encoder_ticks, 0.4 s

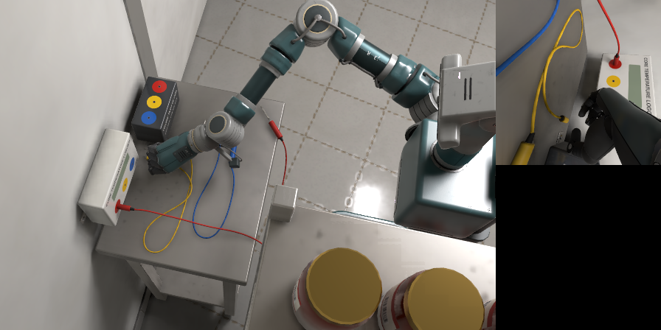R joints 105 20 -119 90 -144 39 -154, 702 29 40, 70 -31 -64, 41 91 1, 12, tips 17 28 106, 17 66 108, 6 43 74, -10 40 66, -21 39 59. Torso joints 600. Base. Camera 392 529 1211, 6 -41 -91, -98 -22 3
3247,2273,691,3071,410,2488,301,12,17,28,106,17,66,108,6,43,74,-10,40,66,-21,39,59,600,0,0,2048

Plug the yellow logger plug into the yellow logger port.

3202,2263,692,3033,369,2477,318,12,17,28,106,17,66,108,6,44,74,-10,40,65,-21,39,59,600,0,0,2048
